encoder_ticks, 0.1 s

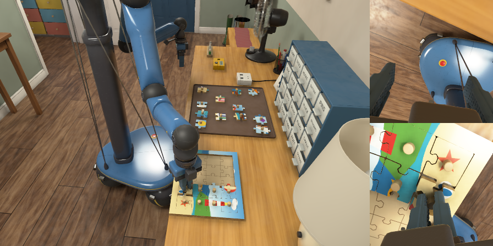R joints 75 18 87 0 -105 -7, 201 -663 40, 0 0 -100, -93 -37 0, 11. L joints 10 -21 132 0 -111 -10, 290 250 53, 0 0 -100, 0 -100 0, 94. Torso joints 625. Base. Camera 131 -1174 750, 10 76 -64, 99 -13 0
2900,2251,3043,2049,852,1971,11,2157,1805,3552,2050,788,1940,94,625,0,0,2048

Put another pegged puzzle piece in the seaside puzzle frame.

2900,2249,3029,2049,869,1971,0,2157,1805,3552,2050,788,1940,94,625,0,0,2048
